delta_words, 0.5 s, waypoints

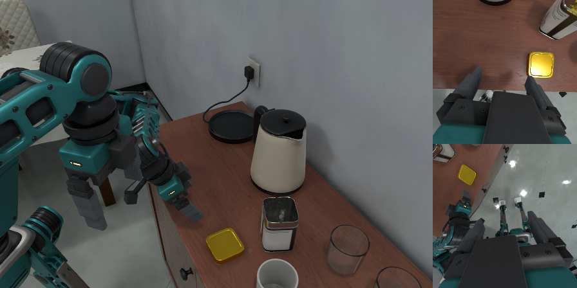R -167 388 361, 0 100 0, -33 0 -94, 94. L -82 632 568, 42 89 17, 31 3 -95, 94. Camera 716, -2 63 78, 100 3 0

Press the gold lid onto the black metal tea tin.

R right 0 L right 58 down 17 near 93 ccw 7 tipright 5
